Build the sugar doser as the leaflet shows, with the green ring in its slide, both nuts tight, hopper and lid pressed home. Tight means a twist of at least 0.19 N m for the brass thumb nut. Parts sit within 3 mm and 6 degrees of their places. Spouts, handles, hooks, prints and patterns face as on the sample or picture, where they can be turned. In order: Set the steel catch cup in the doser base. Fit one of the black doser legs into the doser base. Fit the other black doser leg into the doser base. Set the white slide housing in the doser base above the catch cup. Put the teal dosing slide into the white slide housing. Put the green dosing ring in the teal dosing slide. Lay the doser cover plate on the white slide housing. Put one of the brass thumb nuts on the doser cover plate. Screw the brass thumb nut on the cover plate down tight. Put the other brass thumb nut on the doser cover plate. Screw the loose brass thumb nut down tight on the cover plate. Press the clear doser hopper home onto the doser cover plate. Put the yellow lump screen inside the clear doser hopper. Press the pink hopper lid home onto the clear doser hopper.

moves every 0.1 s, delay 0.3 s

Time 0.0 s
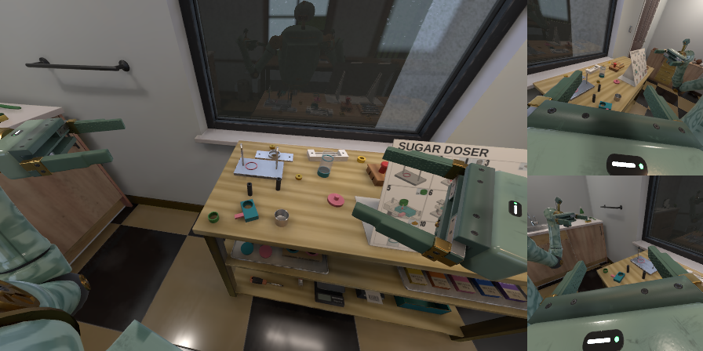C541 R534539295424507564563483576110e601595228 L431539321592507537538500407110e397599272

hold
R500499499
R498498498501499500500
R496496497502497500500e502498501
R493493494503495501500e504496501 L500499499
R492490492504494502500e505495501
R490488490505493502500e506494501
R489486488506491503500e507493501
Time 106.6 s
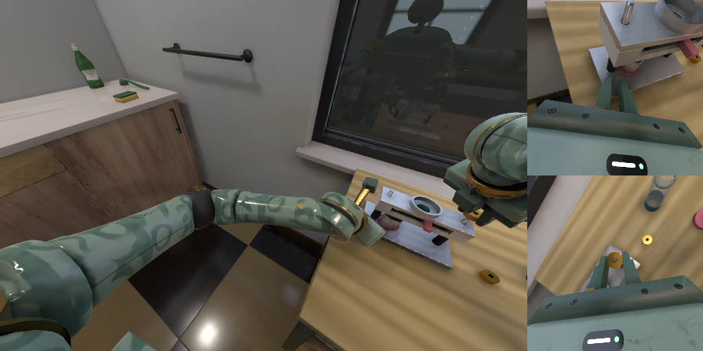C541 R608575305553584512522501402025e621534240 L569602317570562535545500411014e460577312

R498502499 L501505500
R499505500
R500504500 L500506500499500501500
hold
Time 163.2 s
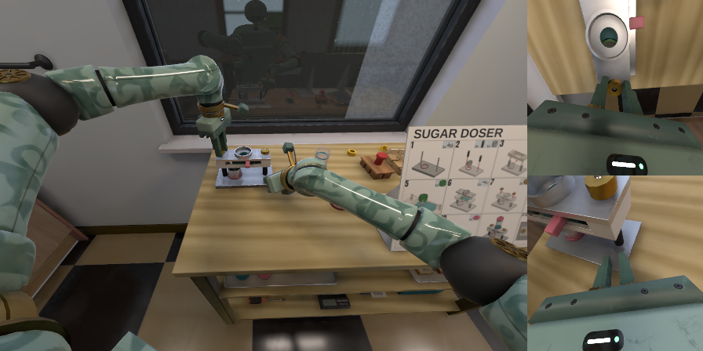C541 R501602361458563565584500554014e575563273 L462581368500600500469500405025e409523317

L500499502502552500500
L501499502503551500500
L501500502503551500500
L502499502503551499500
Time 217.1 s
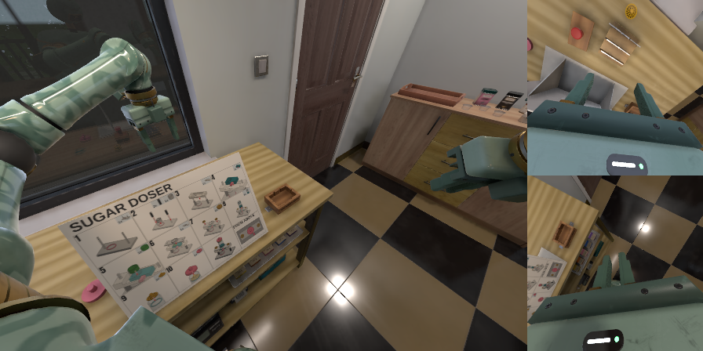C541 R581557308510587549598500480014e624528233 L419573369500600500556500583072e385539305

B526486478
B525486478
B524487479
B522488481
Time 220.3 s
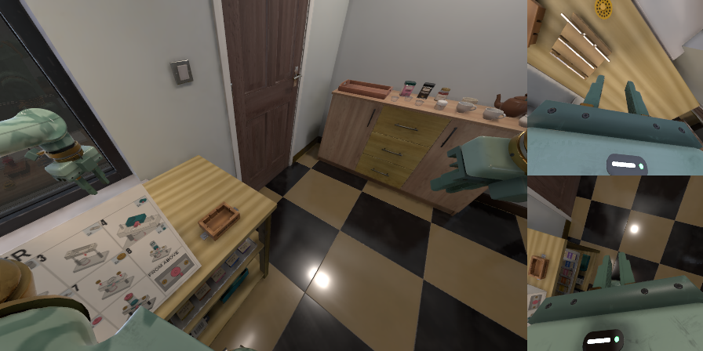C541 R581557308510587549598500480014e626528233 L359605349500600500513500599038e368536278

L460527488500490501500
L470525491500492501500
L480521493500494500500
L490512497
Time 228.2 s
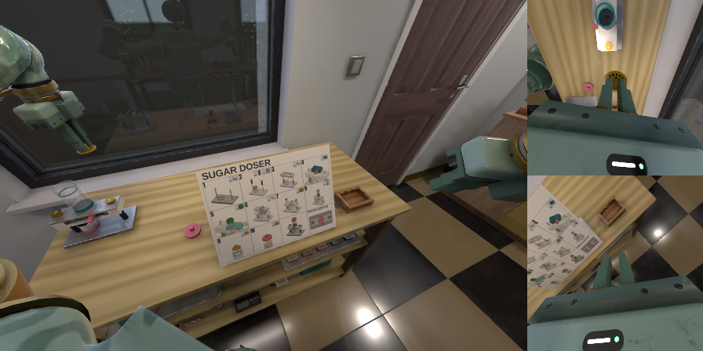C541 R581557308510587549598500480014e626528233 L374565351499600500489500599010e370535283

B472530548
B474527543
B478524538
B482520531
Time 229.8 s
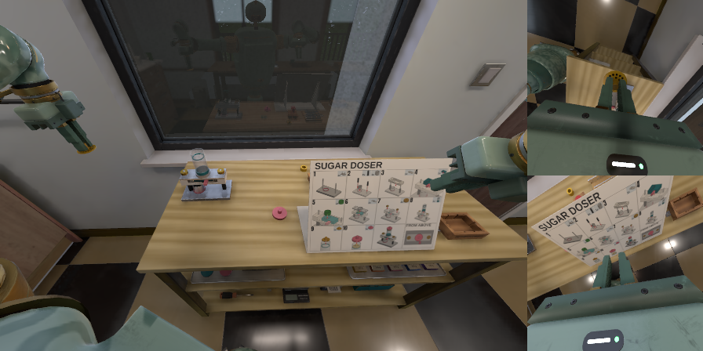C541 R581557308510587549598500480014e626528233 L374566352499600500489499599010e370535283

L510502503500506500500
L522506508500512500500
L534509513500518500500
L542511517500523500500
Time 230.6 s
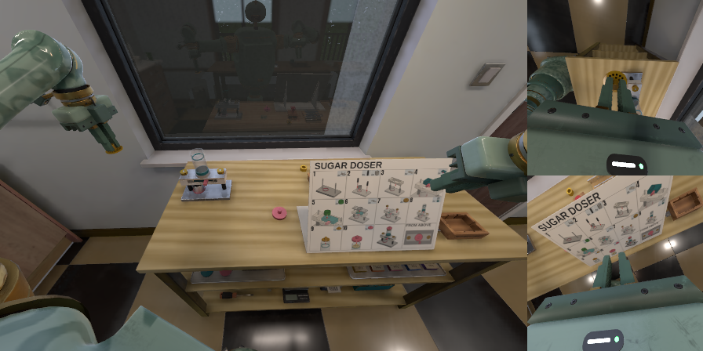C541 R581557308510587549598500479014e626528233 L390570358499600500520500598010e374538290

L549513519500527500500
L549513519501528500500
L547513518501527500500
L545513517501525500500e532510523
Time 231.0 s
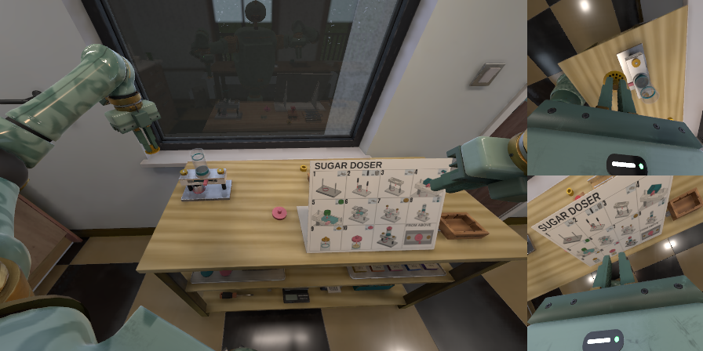C541 R581557308510587549598500479014e626528233 L412576367500600500559500581010e383544302

L538510515501521500500e528506518
L528507511501516500500
L514503505500508499500
hold
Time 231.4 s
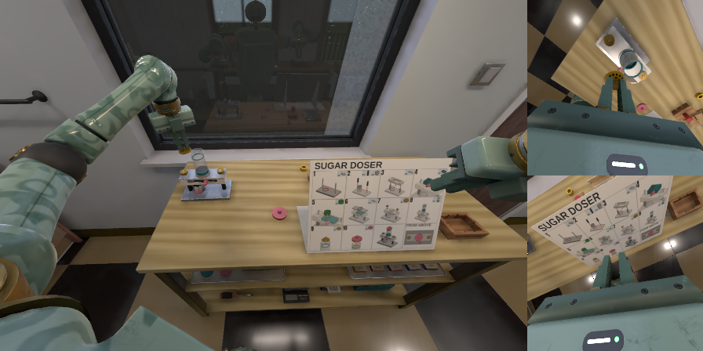C541 R581557308510587549598500479014e626528233 L432582375499600500586501551010e397550314

hold
hold
hold
hold
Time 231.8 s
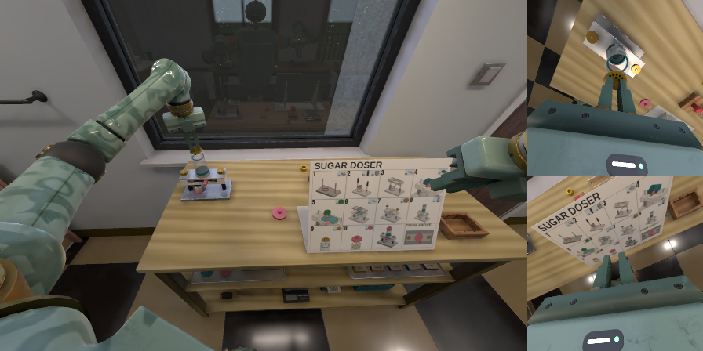C541 R581557308510587549598500480014e626528233 L438583377500600500591500542010e403551317

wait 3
L497501506500500501500
L494504513500500502500
L495506513
L497508509501500501500
L498508504
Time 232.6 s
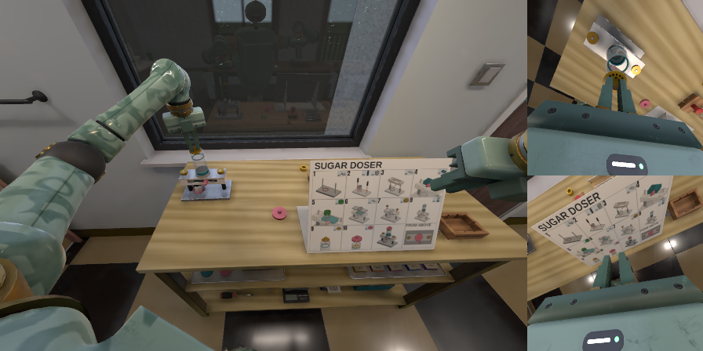C541 R581557308510587549598500480014e626528233 L437584378500600500591500542010e404551318

L499508501
hold
hold
hold
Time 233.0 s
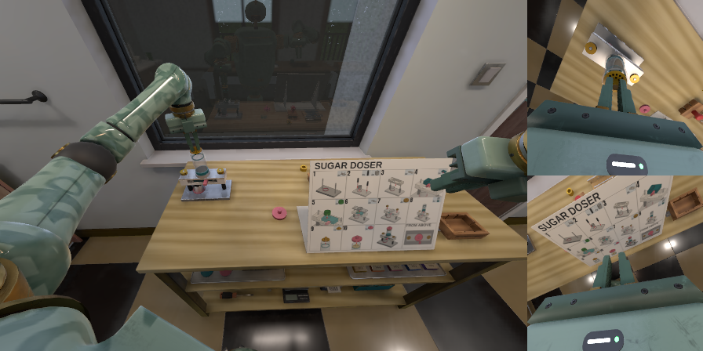C541 R581557308510587549598500480014e626528233 L435587382498600500591502542010e408553319

L499500499
hold
hold
L500504500
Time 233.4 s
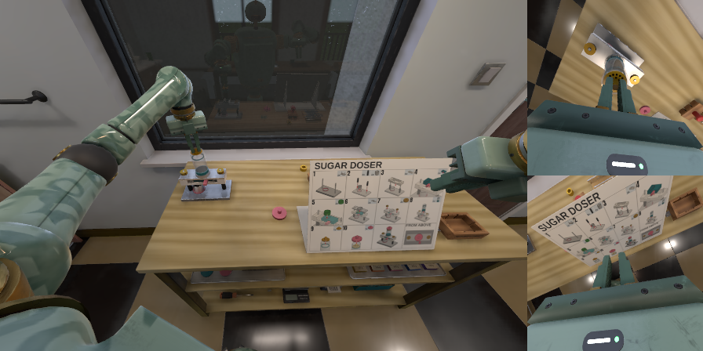C541 R581557308510587549598500480014e626528233 L435588382498600500591502542010e408554319

L499508500
L499510500
L499509500
L499506500
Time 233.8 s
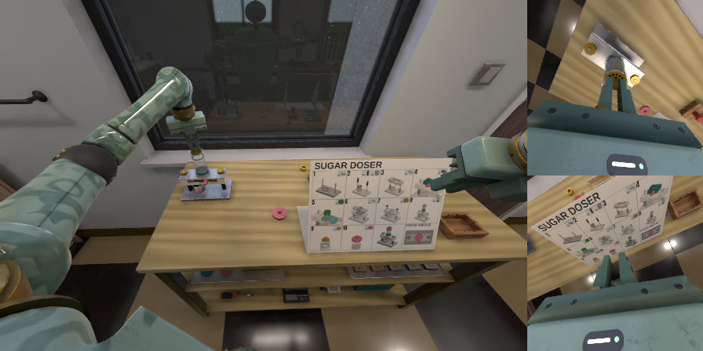C541 R581557308510587549598500480014e626528233 L435589382498600500591502542010e407554319

hold
hold
hold
L499500500500500501510
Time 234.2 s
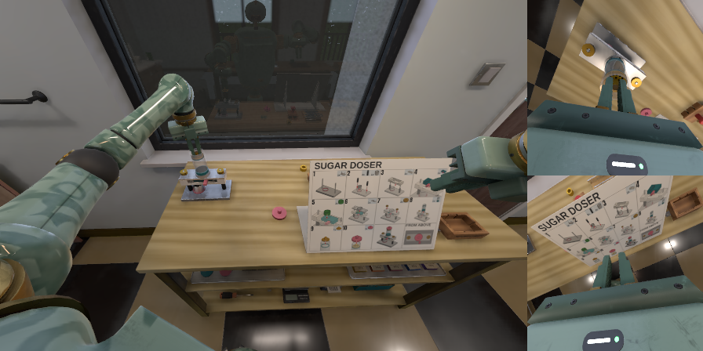C541 R581557308510587549598500480014e626528233 L435593382498600500591502542010e407556319

L499500500500500501506
hold
L499499500500500500497
hold
hold
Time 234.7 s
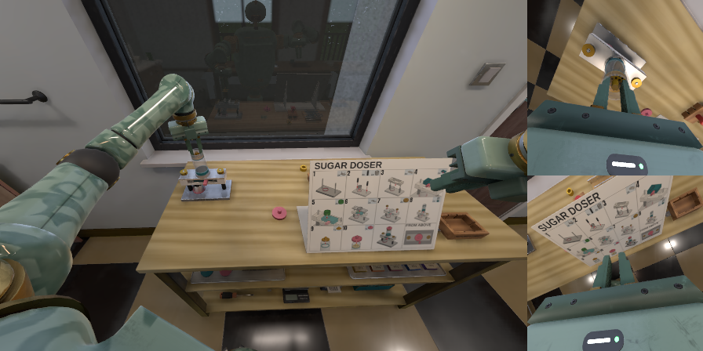C541 R581557308510587549598500480014e626528233 L435593382498600500591502542017e408556319

hold
hold
L501489497501501500500
L503479493501502500503
L507475481503505501500
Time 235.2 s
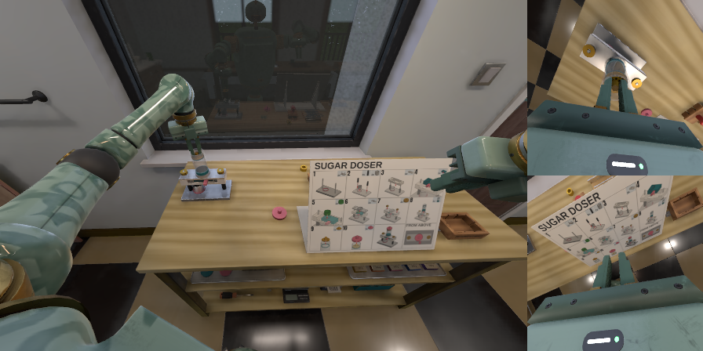C541 R581557308510587549598500480014e626528233 L435593382498600500591502542014e408556319

L513478469505509502500
L520486461507512502500
L527495460508514501500
L535509468508515500500
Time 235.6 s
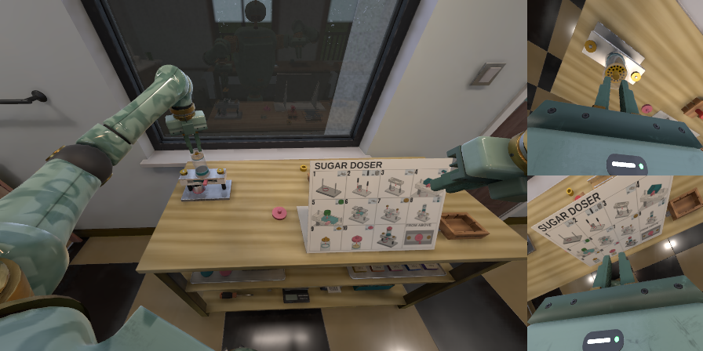C541 R581557308510587549598500480014e626528233 L437586379497600503592502538017e404553317

L542520477508515500500e508524499
L545526483507514499500
L545528485507513499500
L544528486508513499500
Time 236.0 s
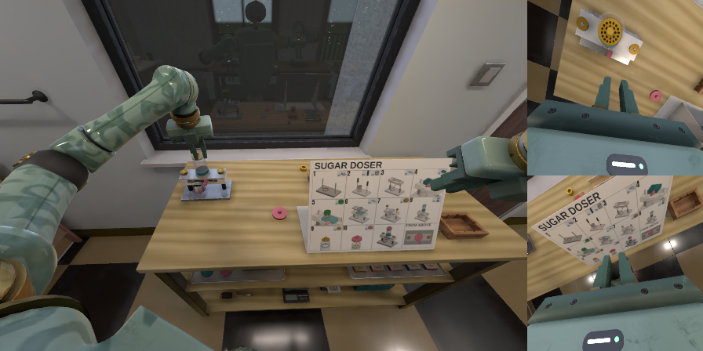C541 R581557308510587549598500480014e626528233 L448584364497599516598500519017e397554313

L544528487508513499500
L544529487508514498500e526536495
L544528487508514498500e527536492
L544528487508513499500
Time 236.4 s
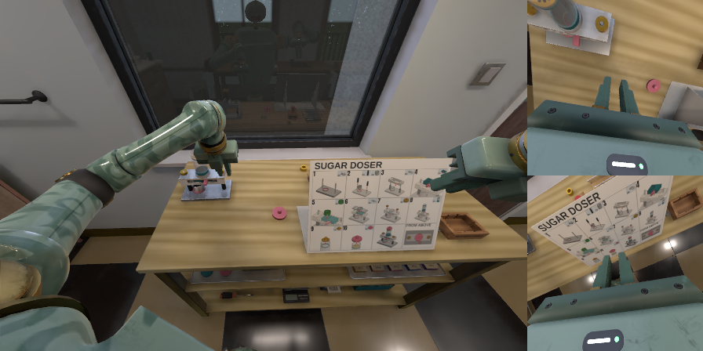C541 R581557308510587549598500480014e626528233 L468596357502596527600498499017e405567313

L543527487508512499500
L543527487508513499500
L540525488508512499500
L534521489507510498500
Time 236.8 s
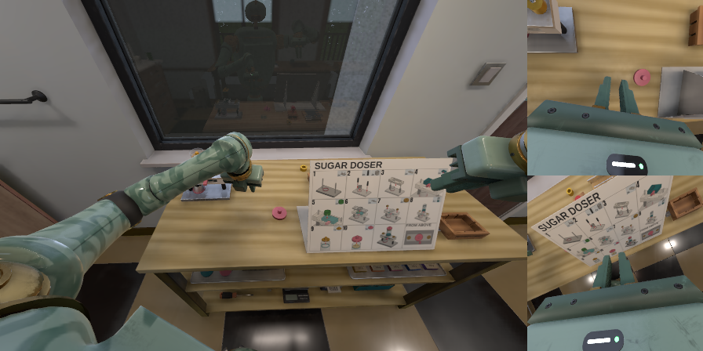C541 R581557308510587549598500479014e626528233 L487608351511592537597498478017e417582311

L525515492505508499500
L513508496
hold
L500500499500500499500
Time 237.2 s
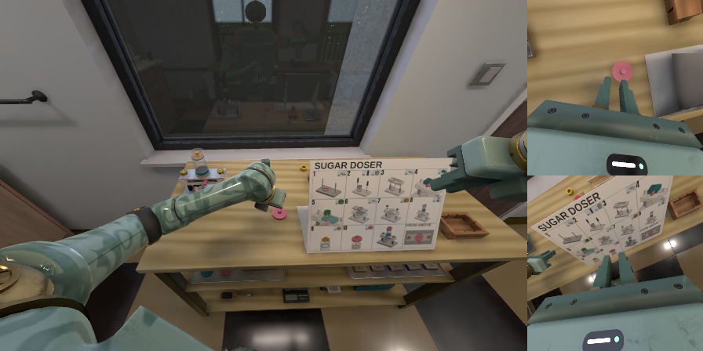C541 R581557308510587549598500479014e626528233 L505619346519588544592500461017e426591307

hold
hold
L501507503500500500523
L503514506
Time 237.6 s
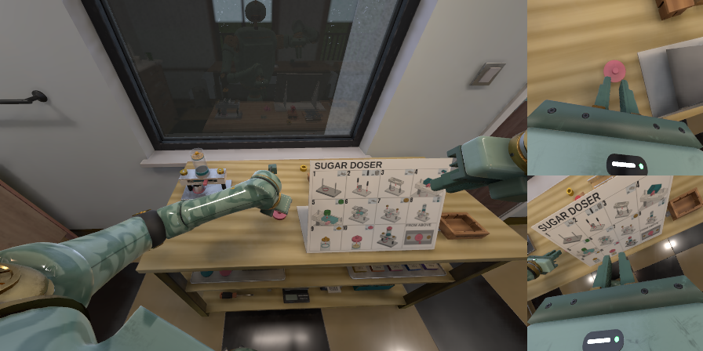C541 R581557308510587549598500480014e626528233 L508621345521587545590500457017e428592306

L505520509
L505523510
L504522510
L504518509500500500500
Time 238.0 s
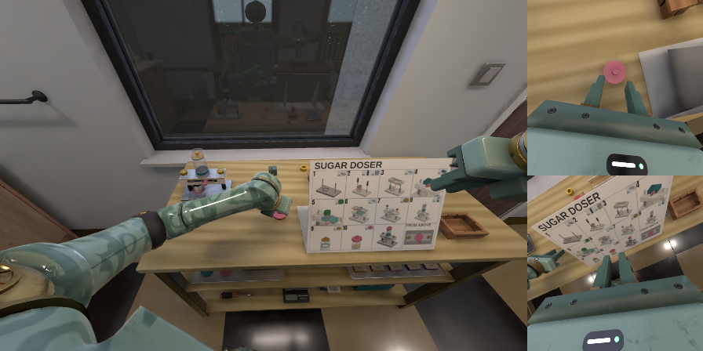C541 R581557308510587549598500480014e626528233 L509624346521587545590500457040e428592306

L504515508
L503512506
L501507503
hold
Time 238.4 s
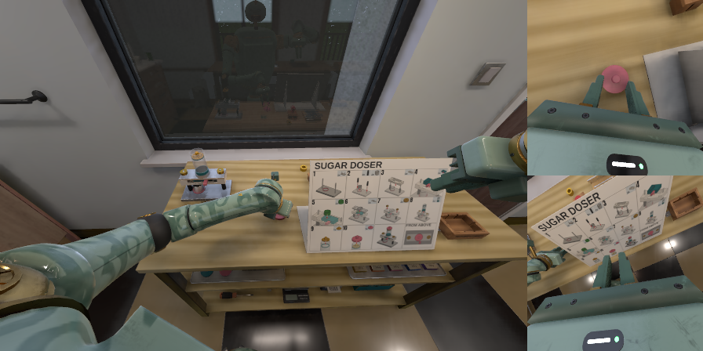C541 R581557308510587549598500480014e626528233 L511634351521587545590500457040e431593305

hold
L500499500
L500499500500500500460
hold
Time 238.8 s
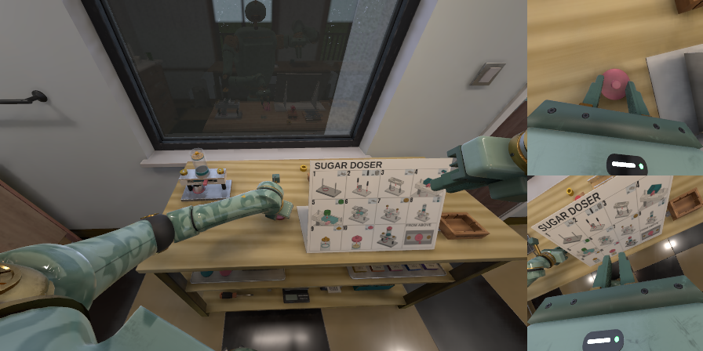C541 R581557308510587549598500480014e626528233 L512637352521587545590500457040e432594305

hold
hold
hold
hold
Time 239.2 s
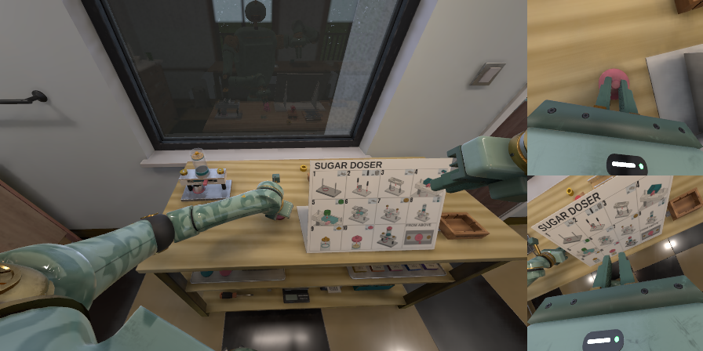C541 R581557308510587549598500480014e626528233 L512637352521587545590500457014e432594305

L499489500500499500500
L495477501500498500500
L483471504500495500500e492495503
L471470507500490500500
L462469509500487500500
L456469512500485501500
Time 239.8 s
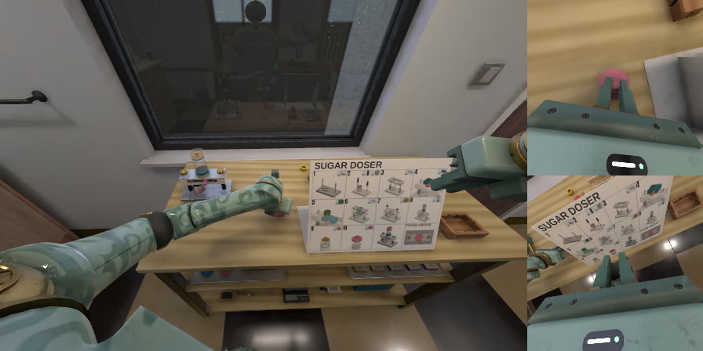C541 R581557308510587549598500480014e626528233 L510631353520587546591500459014e431593306

L455469512499484501500
L455469512500484500500
L454469512500484500500
L453468512500483500500e479484503
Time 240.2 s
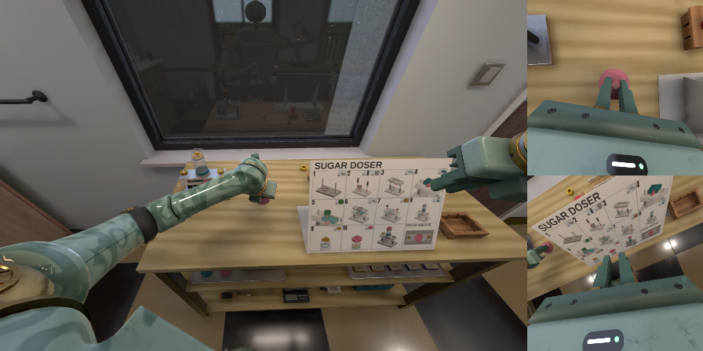C541 R581557308510587549598500480014e626528233 L494618357511587549598500478014e423589307

L454469511499483500500
L454469511499484501500
L454469511500484501500
L454468511500484500500
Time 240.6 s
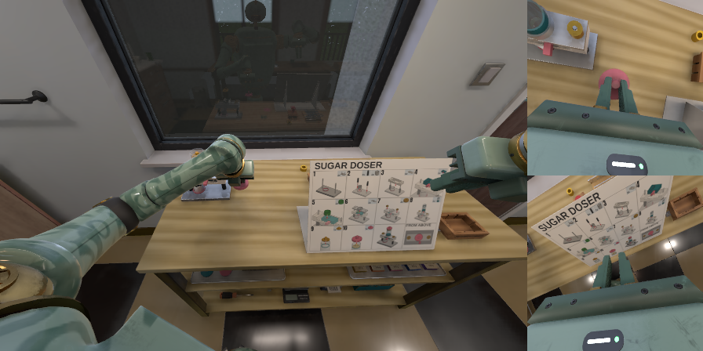C541 R581557308510587549598500480014e626528233 L474604362499587550600499503014e413583308

L456470510500485500500
L458471510500485500500
L465476508500487500500
L474482506500491500500e492487500
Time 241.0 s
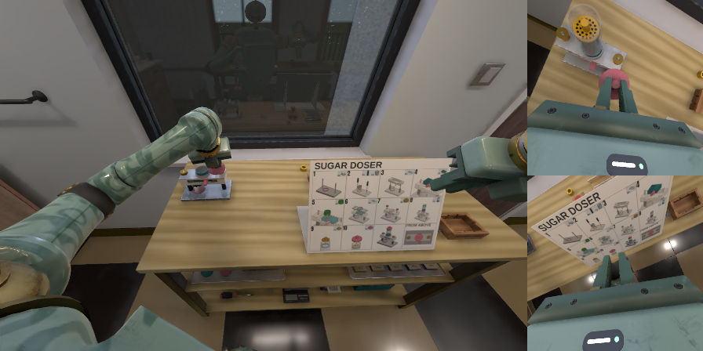C541 R581557308510587549598500480014e626528233 L454591367487587548597500526014e403572310

L486490503500495500500
hold
hold
hold
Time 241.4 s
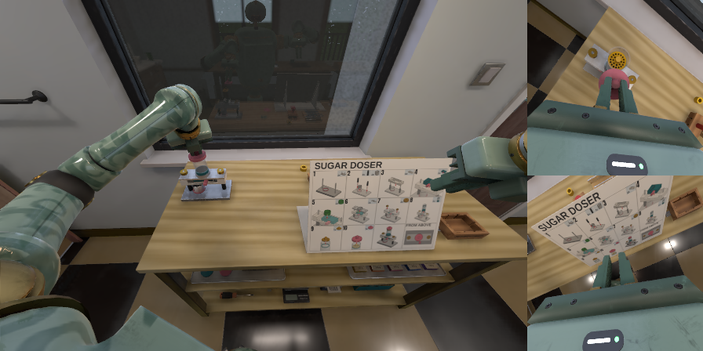C541 R581557308510587549598500480014e626528233 L440581371479587545591500542014e396563309

L497500508500500501500
L494501517
L493502522500501501500
L493503524500501501500
L494504518
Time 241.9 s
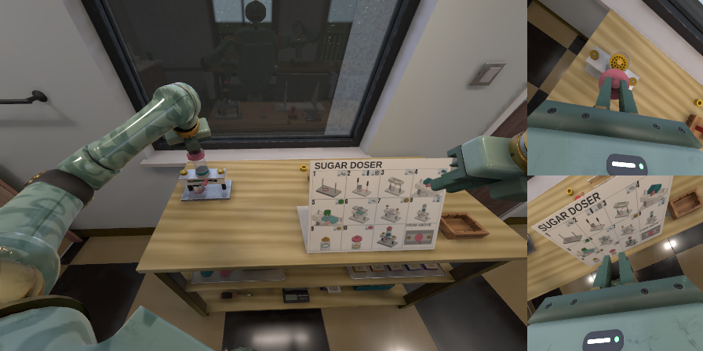C541 R581557308510587549598500480014e626528233 L439581372478587545590500543014e397563310

L496506511
L498508504
L499509501
hold
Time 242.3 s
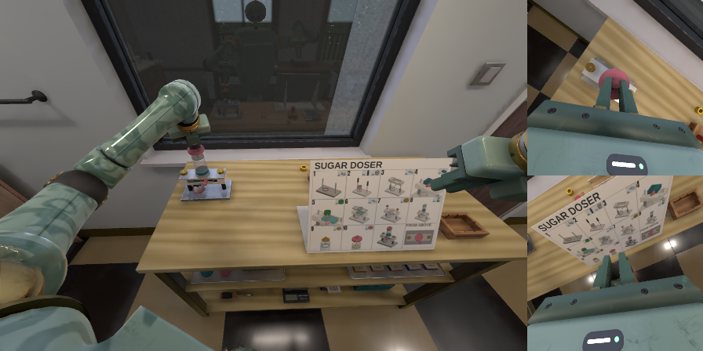C541 R581557308510587549598500480014e626528233 L436583381478587544591502542014e401565312

L500501499
hold
hold
L500501500
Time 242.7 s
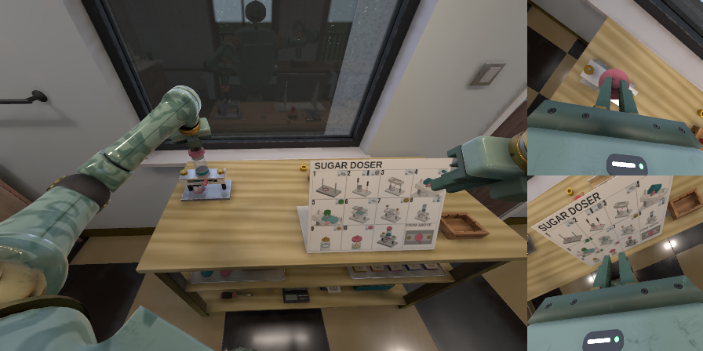C541 R581557308510587549598500480014e626528233 L436586383478587545591502542014e401567311

L500504500
L500507500499500500500
L499510501498500500500
L499514502497501499500
L499517503496501499500
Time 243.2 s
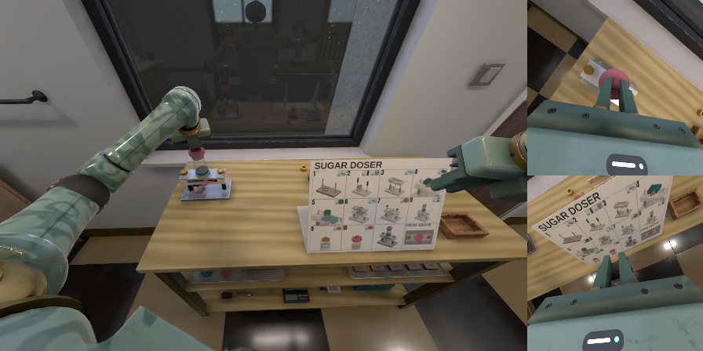C541 R581557308510587549598500480014e626528233 L436586383478586545591501542014e401567311

L499520503496500499500
L498523504496500498500
hold
hold
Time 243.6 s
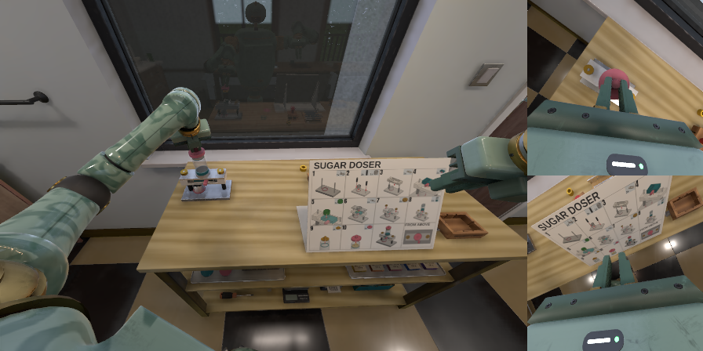C541 R581557308510587549598500480014e626528234 L435587384478587545591502542014e401568312

hold
L499514502498500500500
L499507501499500501500
L500502501e501502499
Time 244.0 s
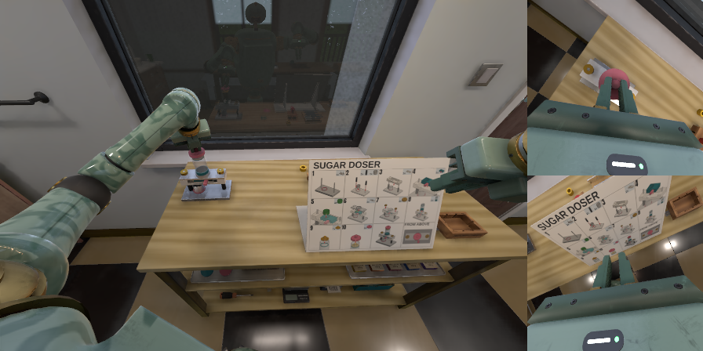C541 R581557308510587549598500480014e625528235 L435587384478587545591501542014e401568312

L500498500501500501500e502502500
hold
hold
hold
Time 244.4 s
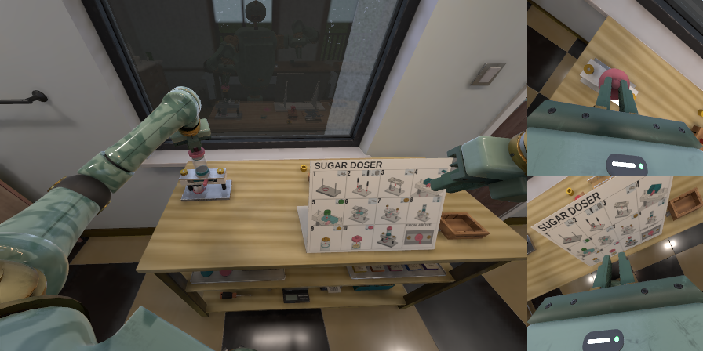C541 R581557308510587549598500480014e626528233 L436587383478587545591502542014e401568311

L499497500500500500522
hold
hold
hold
hold
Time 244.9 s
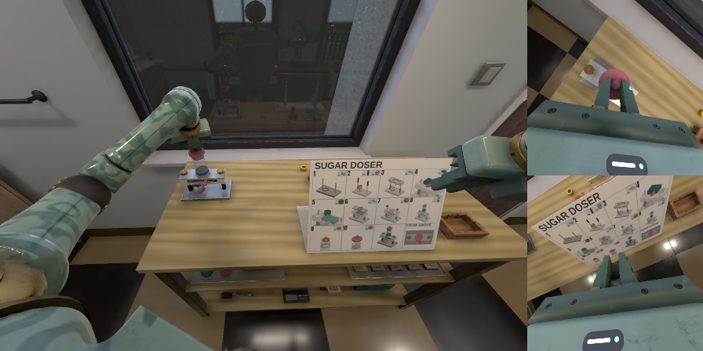C541 R581556308510587549598500480014e626528233 L436586383478587545591502542033e401568311

hold
R500500499500500500540 L503492494
R500500499500500500540 L507484489500502500500
R500500499500500500540 L515482484500506500500
R500500500500500500515 L523486480500511500500
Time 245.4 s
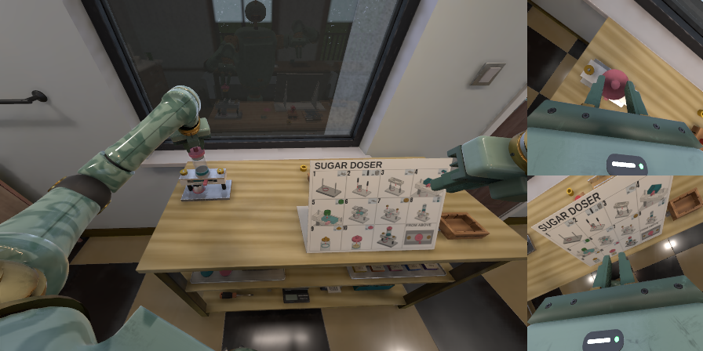C541 R581557308510587549598500480014e626528233 L436586382478587545591502542036e401567311

L528490479500514500500
L531494478500517500500
L533495477500518500500e505504501
R500499499 L533495476500518500500e508505502
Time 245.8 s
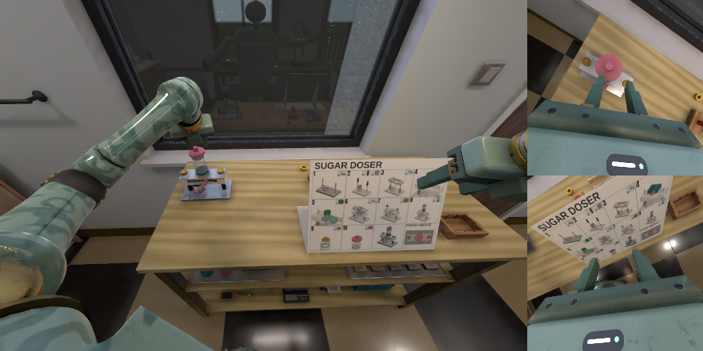C541 R581557308510587549598500480060e626528233 L443579375483586547595502531036e400564312

L533495476500518500500
L534496476499518499500e506497505
L533495477499517499500e505494506
L533495477500517499500
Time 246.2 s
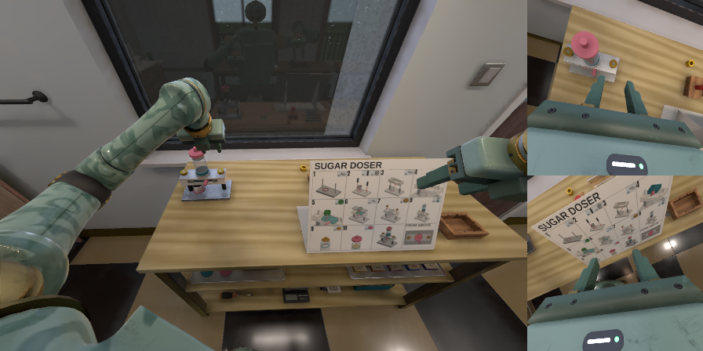C541 R581557308510587549598500480060e626528233 L458577365496586551600502505036e402565313

L533495476500518500500
L533495476500518500500
L532495477499517499500
L529496478499516499500
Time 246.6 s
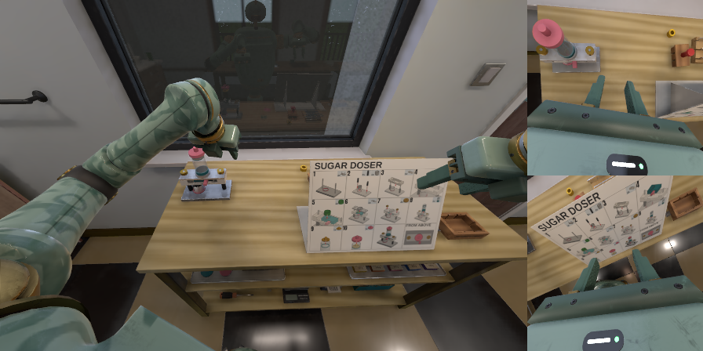C541 R581557308510587549598500480060e626528233 L473575355510586549598501478036e405564315

L524497481500513500500e516505505
L518497486500510500500
L510498493500506499500
hold
